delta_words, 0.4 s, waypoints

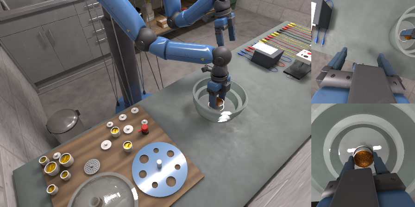R 251 618 549, 11 99 -13, -76 0 -65, 57. L 330 480 815, 28 92 -27, -71 0 -71, 94. Base. Camera 663, -4 75 66, 100 5 0

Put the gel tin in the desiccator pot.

R down 12 tipaway 0 close 6 L right 0 B500500500
